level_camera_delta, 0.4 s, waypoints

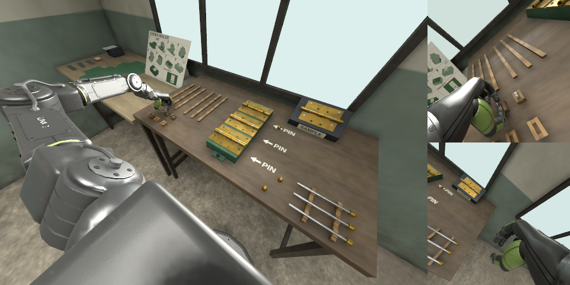R 477 200 32, 0 100 0, 60 0 80, 22, tips 15 28 124, 23 65 125, 6 65 125, -10 40 66, -21 39 59. L -251 473 613, 1 100 0, -60 1 -80, 6, tips 18 -31 107, 18 -59 108, 7 -45 63, -10 -42 57, -22 -42 52. Base. Head 37 50. Camera 1318, 0 77 64, 100 0 0

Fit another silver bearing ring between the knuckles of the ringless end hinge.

R500500500500500500499t500500500i500500501m500500500r500500501l501500500 L543439496500499500494t500491494i502512493m500500500r501501500l501501501 B500500500
